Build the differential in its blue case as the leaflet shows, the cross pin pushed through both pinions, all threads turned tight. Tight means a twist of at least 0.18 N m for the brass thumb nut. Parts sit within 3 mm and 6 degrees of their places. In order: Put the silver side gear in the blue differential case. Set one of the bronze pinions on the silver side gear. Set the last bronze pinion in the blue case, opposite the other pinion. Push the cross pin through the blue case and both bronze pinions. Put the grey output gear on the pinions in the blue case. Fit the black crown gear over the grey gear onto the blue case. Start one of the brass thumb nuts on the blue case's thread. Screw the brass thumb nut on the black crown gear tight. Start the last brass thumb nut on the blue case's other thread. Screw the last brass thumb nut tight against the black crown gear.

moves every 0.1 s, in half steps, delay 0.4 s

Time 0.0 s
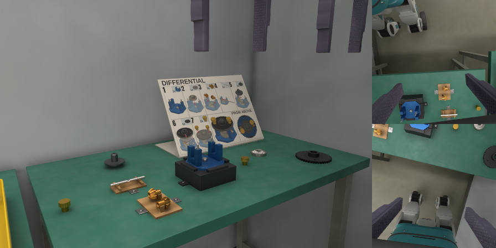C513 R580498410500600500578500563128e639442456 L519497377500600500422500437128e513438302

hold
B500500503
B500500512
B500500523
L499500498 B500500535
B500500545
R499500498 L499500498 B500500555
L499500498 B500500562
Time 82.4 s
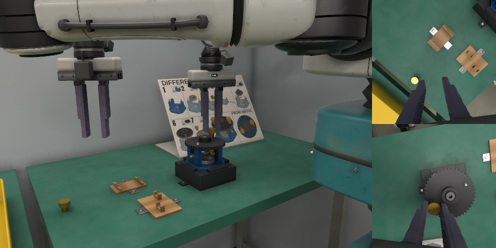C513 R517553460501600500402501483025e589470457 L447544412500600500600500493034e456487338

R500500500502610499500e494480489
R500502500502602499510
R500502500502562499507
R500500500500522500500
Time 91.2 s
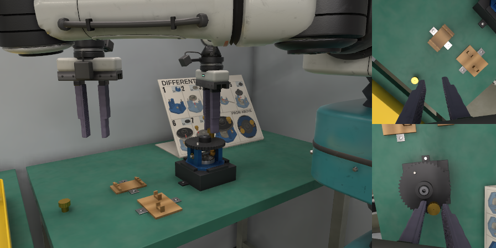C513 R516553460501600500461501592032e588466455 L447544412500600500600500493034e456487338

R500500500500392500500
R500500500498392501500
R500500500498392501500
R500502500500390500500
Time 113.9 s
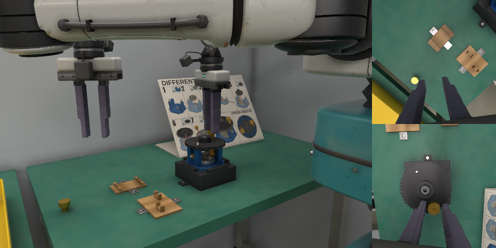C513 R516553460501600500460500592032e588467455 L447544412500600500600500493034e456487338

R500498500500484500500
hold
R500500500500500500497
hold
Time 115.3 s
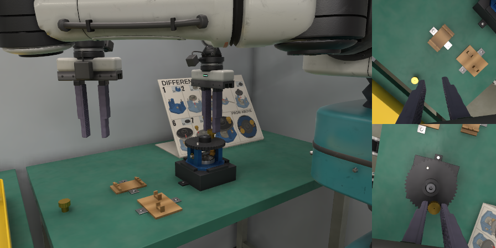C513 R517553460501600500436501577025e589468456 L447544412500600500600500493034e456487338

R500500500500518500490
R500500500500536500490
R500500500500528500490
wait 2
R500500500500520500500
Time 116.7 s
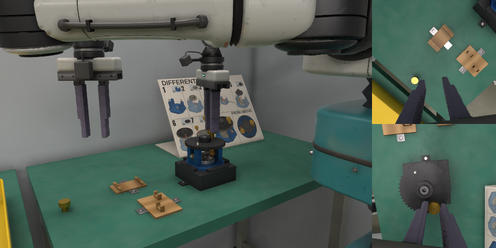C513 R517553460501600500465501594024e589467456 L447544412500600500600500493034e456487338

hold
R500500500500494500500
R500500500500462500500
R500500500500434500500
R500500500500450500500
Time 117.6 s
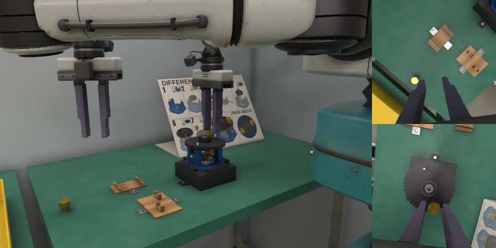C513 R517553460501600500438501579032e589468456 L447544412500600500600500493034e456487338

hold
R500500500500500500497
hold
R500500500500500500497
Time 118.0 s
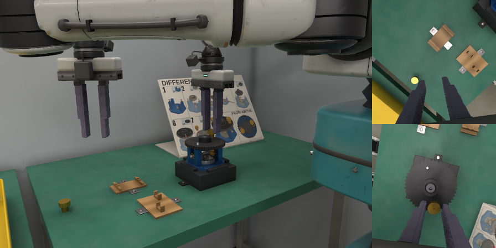C513 R517553460501600500436501577031e589468456 L447544412500600500600500493034e456487338

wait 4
R500500500500520500490
R500500500500536500490
R500500500500528500490
hold
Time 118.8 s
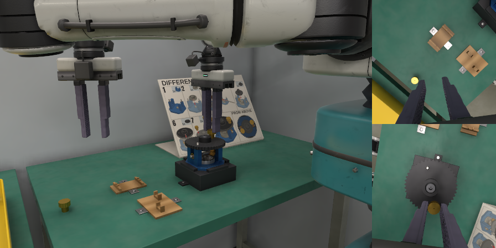C513 R517553460501600500436501577025e589468456 L447544412500600500600500493034e456487338

hold
R500500500500520500500
R500500500500536500500
R500500500500526500500
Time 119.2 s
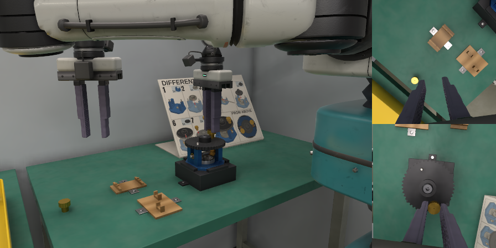C513 R517553460501600500449501586025e589468456 L447544412500600500600500493034e456487338

hold
R500500500500502500500
hold
R500500500500502500510
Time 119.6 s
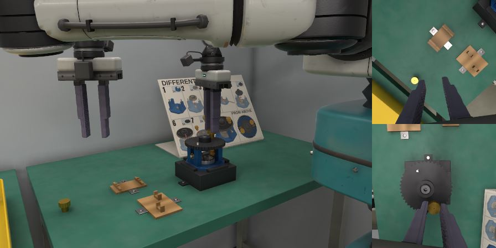C513 R517553460501600500462500593024e589467456 L447544412500600500600500493034e456487338

R500500500500500500508
hold
hold
R500500500500494500500
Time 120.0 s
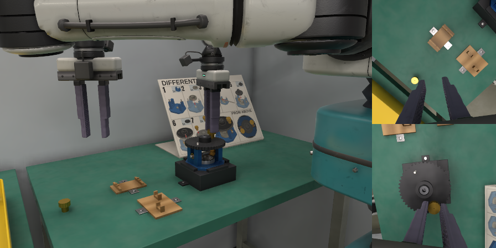C513 R517553460501600500466500594024e589467456 L447544412500600500600500493034e456487338

R500500500500462500500
R500500500500434500500
R500500500500450500500
hold
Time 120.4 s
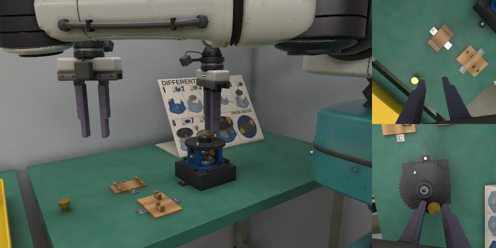C513 R517553460501600500465500594032e589467456 L447544412500600500600500493034e456487338

hold
R500500500499500498497
hold
hold
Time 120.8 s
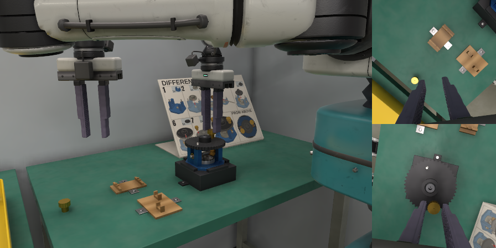C513 R517553460501600500436500577032e589468456 L447544412500600500600500493034e456487338

hold
hold
R500500500501500502497
hold
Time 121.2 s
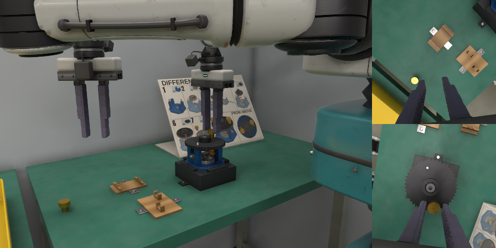C513 R517553460502600500436501577032e589468456 L447544412500600500600500493034e456487338

R500500500500500500497
hold
hold
hold
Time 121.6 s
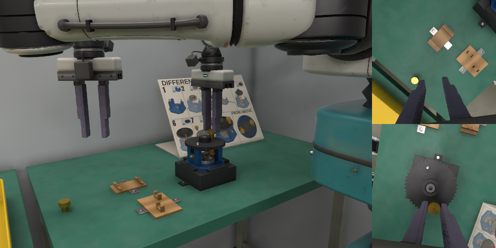C513 R517553460501600500436500577026e589468456 L447544412500600500600500493034e456487338

hold
R500500500500520500490e496490495
R500500500500536500490
R500500500500528500490
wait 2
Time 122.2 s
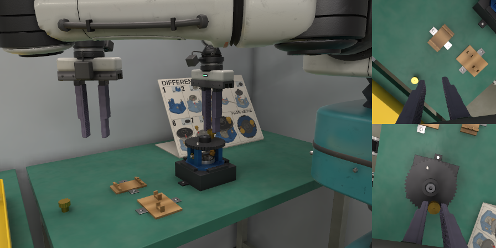C513 R517553460501600500436501577025e589468456 L447544412500600500600500493034e456487338

R500500500500512500500
R500500500500524500500
R500500500500528500500
R500500500500526500500
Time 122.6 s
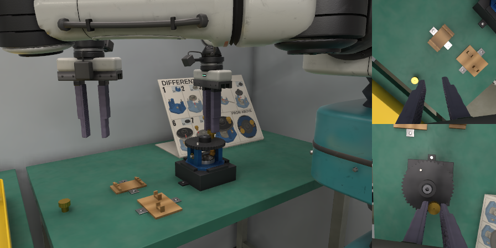C513 R517553460501600500450501587025e589467455 L447544412500600500600500493034e456487338

R500500500500516500500
hold
hold
R500500500500502500510
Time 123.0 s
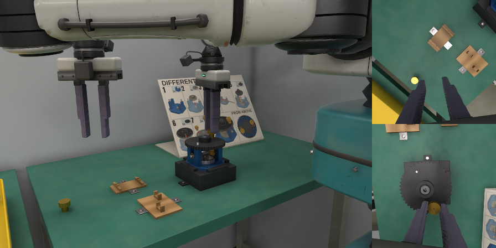C513 R517553460501600500463500593024e589466455 L447544412500600500600500493034e456487338

R500500500500502500508
hold
hold
R500498500 L498502501500500500510
R503484501 L490516497500498500500
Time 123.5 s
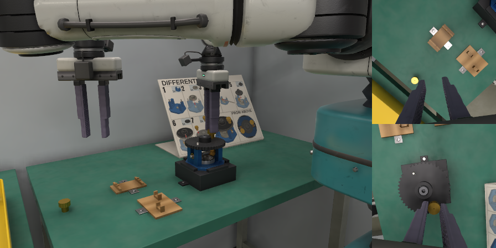C513 R517553460501600500469500595024e588466455 L447544412500600500600500493034e456487338

R506470504 L480532493500492500500
R522462513 L467552487500486500500
R541464523 L458566484500484500500
R563476536 L452574482500482500500
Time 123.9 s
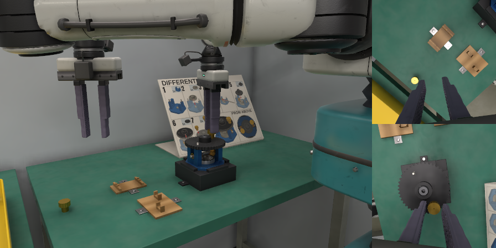C513 R517553460501600500470500595032e588466455 L446544412500600500600500493034e456487338

R579490545 L452576482501482502500
R587498548 L455576483501482502500
R589498548 L458570486500484500500
R589498550 L468556489500488500500
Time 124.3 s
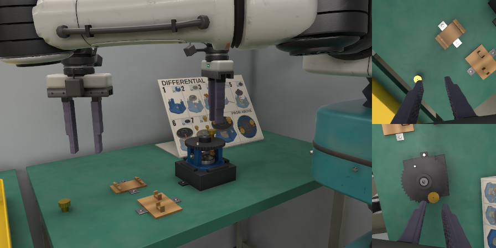C513 R521546463500600500470500595032e594461457 L440554410500600500600500502044e456490337

R587498550 L480540493501492502500
R587498548 L490520497
R584498547
R568500538500500500500 L500500500
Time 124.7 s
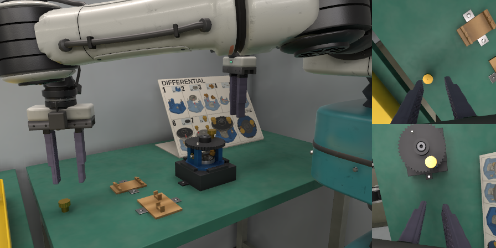C513 R539544473500600500470500595032e611457464 L430571406501600500599499515044e457496336

R547500527
R525500514
hold
hold
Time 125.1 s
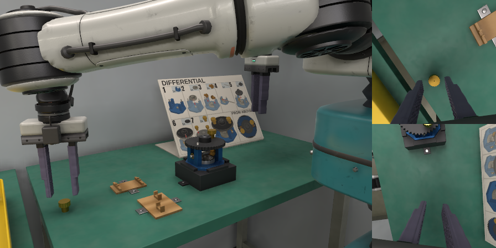C513 R558544484500600500470500595032e629457468 L427576405500600500598500519044e457498337

hold
L500506500
L500516500
L500524500
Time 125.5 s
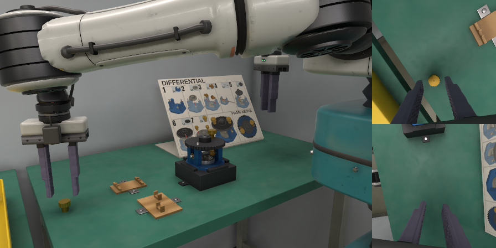C513 R565544488500600500470500595032e635458469 L427576405500600500598500519044e457498337

L500526500
L500520500
L500512500
L500506500
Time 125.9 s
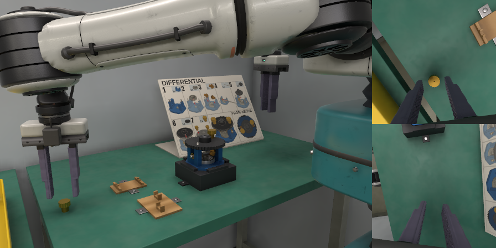C513 R565544488500600500470500595032e635458469 L427578405500600500598500519044e457498337

hold
hold
L500500500500500500460
L500500500500500500460
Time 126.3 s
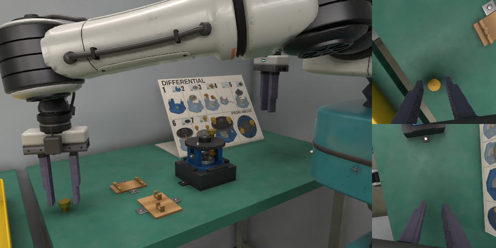C513 R564544488500600500470500595032e635458469 L427582405500600500598500519044e457500337

L500500500500500500460
L500500500500500500462
hold
hold
hold
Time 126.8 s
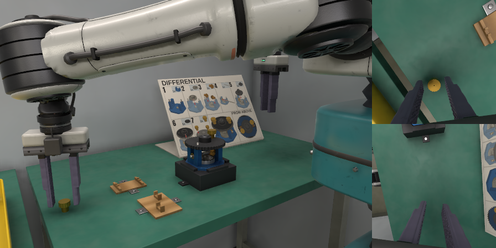C513 R564544488500600500470500595032e635458469 L427582405500600500598500519038e457500338

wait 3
L507484502500496500500
L517466506500492500500
L539454517500486500500
L562450528500478500500
L577450535500472500500
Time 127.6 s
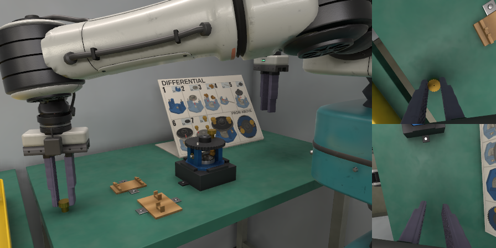C513 R564544488500600500470500595032e635458469 L428582405500600500598500519024e457500338

L587452538499468498500
L590454541499466498500e502486527
L590454541499466498500e503482535
L591454538499466498500
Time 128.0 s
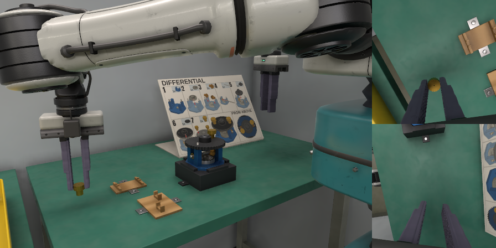C513 R564544488500600500470500595032e635458469 L438572409499600500595501532024e457497337

L591454538500466500500
L590454539500466500500
L590454539499466498500
L590454539501466497500
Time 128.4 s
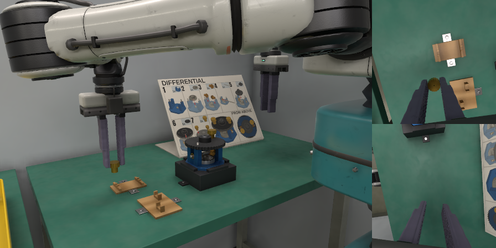C513 R564544488500600500470500595032e635458469 L457562418500600500584501555024e457494342

L590456539500466500500
L590458541500466500500
L592466540499466498500
L590480539499468498500
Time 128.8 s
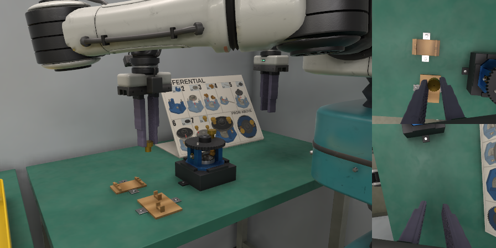C513 R564544488500600500470500595032e635458469 L477552427500600500567501574024e459492353

L584494537502470499500
L564506527502478499500
L541510517500486500500
L518508508
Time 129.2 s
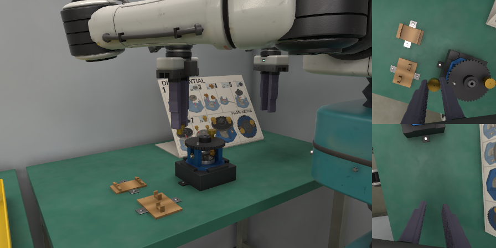C513 R564544488500600500470500595032e635458469 L496544436500600499546501589024e465489367

hold
L500500500502500499500
L500500500
hold
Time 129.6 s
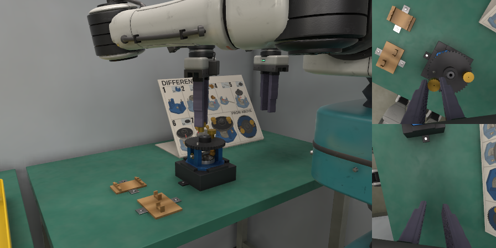C513 R564544488500600500470500595032e635458469 L509545441500600499533501594024e471489377

L498502501
L494508500
L490516502
L488524502499500498500
L487526505
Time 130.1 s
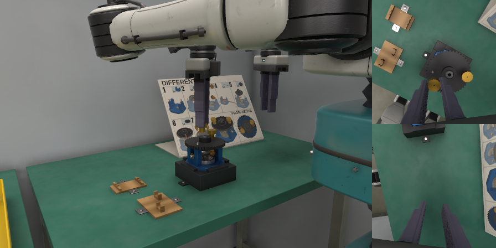C513 R564544488500600500470500595032e635458469 L509545442500600500533500594024e471489378

L491524504
L496520501
L500514500
L500510500
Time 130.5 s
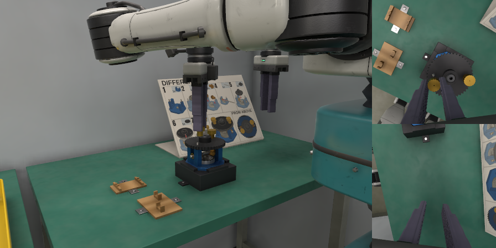C513 R564544488500600500470500595032e635458469 L507548442500600500533500594024e471491377

hold
hold
hold
L500502500500542500508
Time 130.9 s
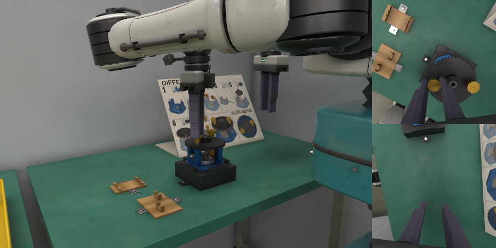C513 R564544488500600500470500595032e635458469 L506553442501600500533500594024e471493376

L500502500500586500500
L500502500502602499500
L500502500502602499500
L500502500500602500500
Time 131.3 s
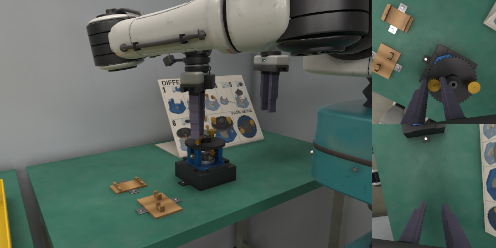C513 R564544488500600500470500595032e635458469 L506553442501600500536500593024e471493376

L500502500500602500500
L498502501502604499500
L498502501502604499500
L497502499501602502500
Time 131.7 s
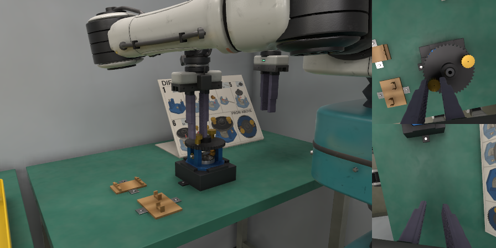C513 R564544488500600500470500595032e635458469 L506553443501600500590499543025e471492376

L497502499501602502500
L498502501500602500500
L498502501500602500500
L498502501500604500500
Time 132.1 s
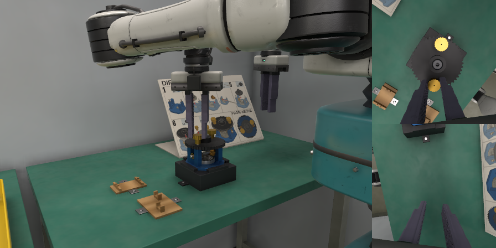C513 R565544488500600500470500595032e635458469 L506553443501600500594499467025e470492376

L498502501502604499500
L498500501502602499500
L498500501501602502500
L498500501501602502500
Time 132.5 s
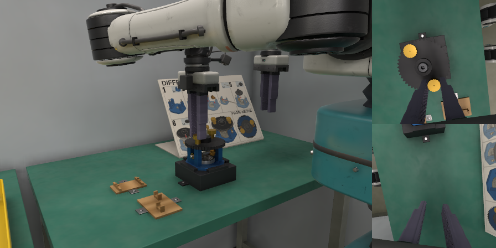C513 R564544488500600500470500595032e635458469 L506553442501600500545499411025e470491376

L498500501503602501500
L498500501502602499500
L498500501500604500500
L498500501501604502500
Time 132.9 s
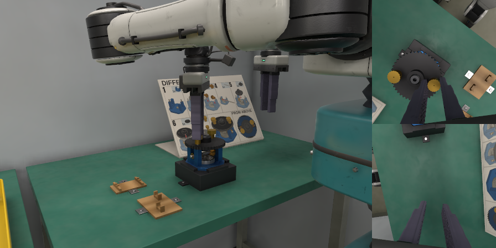C513 R564544488500600500470500595032e635458469 L506553442501600500469500405025e470491376

L498500501503602501500
L498500501502602499500
L498500501500596500510
L498500501501560502507
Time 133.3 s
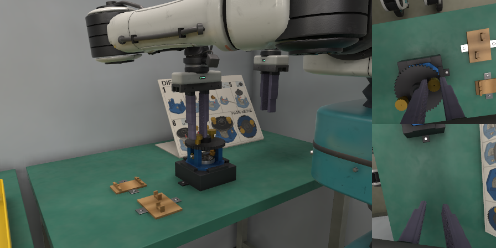C513 R564544488500600500470500595032e635458469 L506553442501600500411501454025e470490376

L498500501501522502500
hold
hold
L498500501500498500500
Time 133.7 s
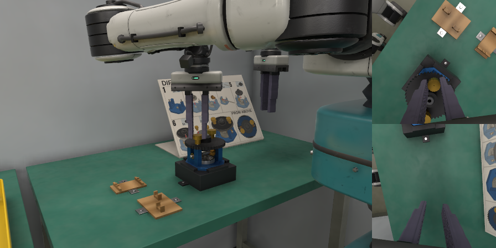C513 R564544488500600500470500595032e635458469 L506553442501600500403501523025e470490376

hold
hold
L500500500500492500500
L502500499500454500500
L502500499500414500500e501494502
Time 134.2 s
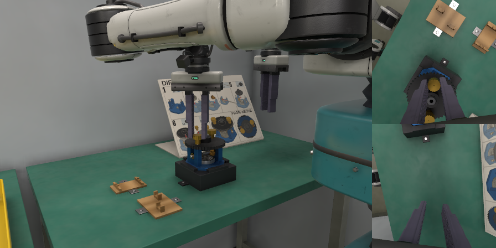C513 R564544488500600500470500595032e635458469 L506553442501600500404501527025e470490376

L500500500498396501500
L500500500500392500500
L503502501500390500500
L500500500499392498500
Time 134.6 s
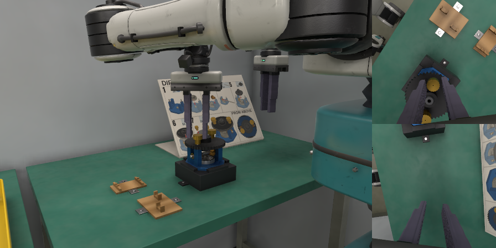C513 R564544488500600500470500595032e635458469 L506553442501600500401500512032e470490376

L500500500499392498500
L500500500500392500500
L500500500498392501500
L500500500498392501500
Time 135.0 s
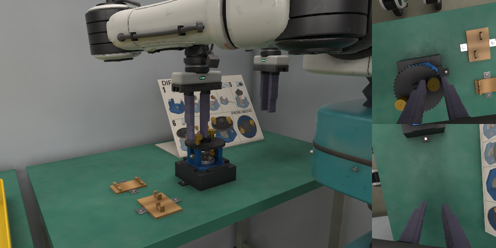C513 R564544488500600500470500595032e635458469 L506553442500600500422500437032e470489376

L500500500500390500500
L500500500500390500500
L500500500500392500500
L500500500500392500500
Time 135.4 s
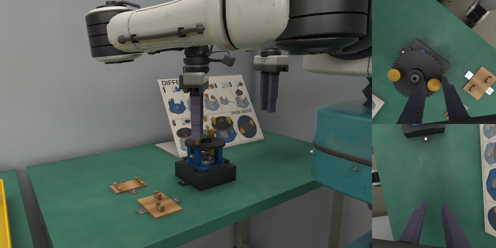C513 R564544488500600500470500595032e635458469 L506553443500600500492500400032e470490376

L502500499500392500500
L500500500500392500500
L500500500500392500500
L500500500500392500500e501498502
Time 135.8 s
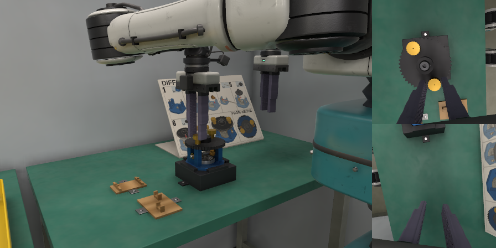C513 R564544488500600500470500595032e635458469 L506553442500600500568500426032e470491376

L500500500500392500500
L500500500500392500500
L500500500497390499500
L500500500497390499500
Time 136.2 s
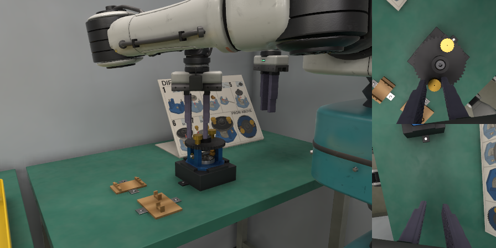C513 R564544488500600500470500595032e635458469 L506553442500600500600500499032e470492376

L500500500500392500500
L500500500500392500500
L500500500498392501500
L500500500498392501500
